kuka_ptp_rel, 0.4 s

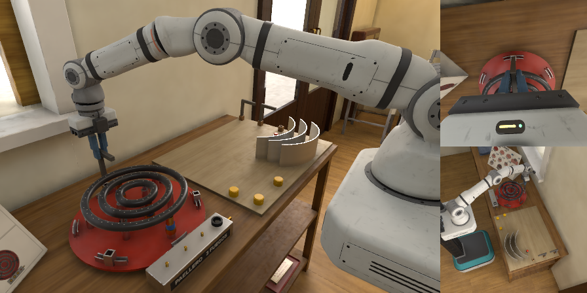R joints -18 71 40 0 69 21, 774 234 159, 0 0 -100, -5 -100 0, 12. Torso joints 576. Base. Camera 96 593 535, 52 -72 -46, -81 -59 0

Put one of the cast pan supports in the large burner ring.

PTP_REL {A1 -0.04, A2 0.43, A3 0.71, A4 0.00, A5 -1.16, A6 0.03}
GRIP(0.0)
